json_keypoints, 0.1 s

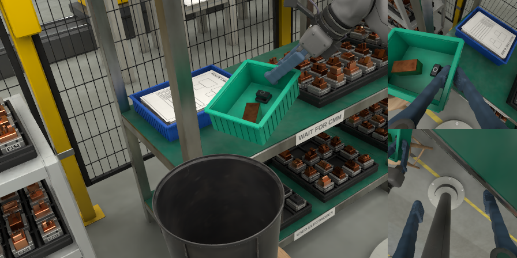R 416 0 1025, 0 0 -100, 38 -93 0, 124. L 503 208 816, 69 -1 -72, 3 -100 4, 5. Camera 215 961 1207, 48 -69 -54, -86 -50 -13
{"right": {"points": [416.1, -0.2, 1144.7, 389.0, 66.8, 1024.8, 443.0, -66.7, 1024.6]}, "left": {"points": [420.4, 208.4, 902.3, 503.8, 195.2, 816.2, 503.0, 220.0, 815.3]}}

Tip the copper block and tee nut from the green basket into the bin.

{"right": {"points": [415.9, 0.0, 1144.9, 388.9, 66.7, 1024.9, 442.9, -66.7, 1024.9]}, "left": {"points": [419.7, 275.5, 940.6, 503.4, 258.4, 855.8, 500.9, 277.8, 851.7]}}
